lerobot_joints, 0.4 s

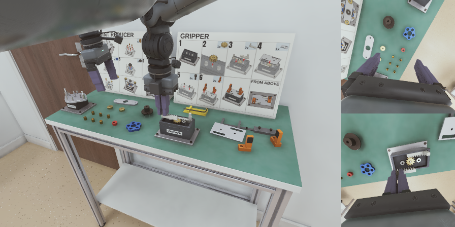R joints 76 -4 -104 71 -73 -8 -15, 441 65 100, 0 0 -100, -1 -100 0, 8. L joints 90 57 -109 105 -64 -2 -119, 458 291 170, 4 -13 -99, -97 -24 -1, 94. Torso joints 577. Base. Camera -35 -183 415, 77 36 -52, 39 -92 -5
{"right_j1.pos": 76.4, "right_j2.pos": -3.6, "right_j3.pos": -104.2, "right_j4.pos": 71.0, "right_j5.pos": -73.0, "right_j6.pos": -8.4, "right_j7.pos": -14.6, "right_grip.pos": 9, "left_j1.pos": 89.8, "left_j2.pos": 56.5, "left_j3.pos": -109.4, "left_j4.pos": 105.2, "left_j5.pos": -64.0, "left_j6.pos": -2.0, "left_j7.pos": -118.8, "left_grip.pos": 100, "t1.pos": 576.6, "forward.pos": 0.0, "left.pos": 0.0, "turn_left.pos": 0.0}

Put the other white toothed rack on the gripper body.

{"right_j1.pos": 75.1, "right_j2.pos": -3.9, "right_j3.pos": -105.3, "right_j4.pos": 69.7, "right_j5.pos": -71.4, "right_j6.pos": -9.0, "right_j7.pos": -16.1, "right_grip.pos": 0, "left_j1.pos": 89.8, "left_j2.pos": 56.5, "left_j3.pos": -109.4, "left_j4.pos": 105.2, "left_j5.pos": -64.0, "left_j6.pos": -2.0, "left_j7.pos": -118.8, "left_grip.pos": 100, "t1.pos": 576.6, "forward.pos": 0.0, "left.pos": -0.1, "turn_left.pos": 0.0}
